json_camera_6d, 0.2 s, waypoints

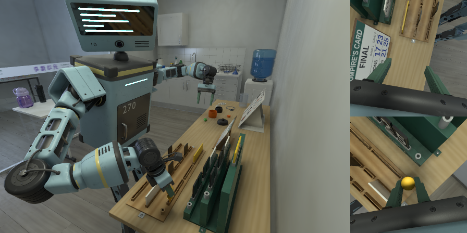R -24 279 656, 31 80 51, 48 33 -81, 28. L 194 -91 1148, -15 99 7, -89 -17 42, 77. Base. Camera 632, -1 -92 -38
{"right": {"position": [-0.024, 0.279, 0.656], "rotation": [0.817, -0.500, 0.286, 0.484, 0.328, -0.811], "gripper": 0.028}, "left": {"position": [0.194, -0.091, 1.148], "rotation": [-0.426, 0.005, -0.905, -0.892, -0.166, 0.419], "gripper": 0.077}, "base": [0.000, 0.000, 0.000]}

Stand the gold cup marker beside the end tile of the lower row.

{"right": {"position": [0.024, 0.275, 0.657], "rotation": [0.821, -0.497, 0.280, 0.477, 0.329, -0.815], "gripper": 0.000}, "left": {"position": [0.195, -0.091, 1.149], "rotation": [-0.426, 0.004, -0.905, -0.893, -0.166, 0.419], "gripper": 0.077}, "base": [0.000, 0.000, 0.000]}
